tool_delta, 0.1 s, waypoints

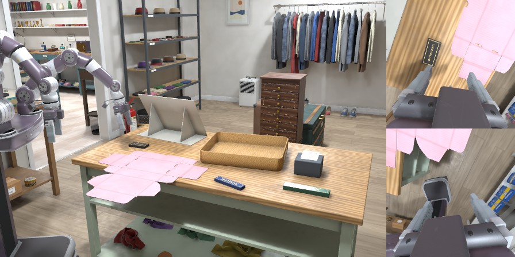R -614 487 1517, 0 100 0, 8 0 -100, 94. L -391 578 1969, 21 98 -7, -26 -2 -96, 87. Base. Camera 1514, -1 30 96, 100 2 0

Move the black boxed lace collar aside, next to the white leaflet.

R500500500500500500500 L505417556499507510500 B500500500
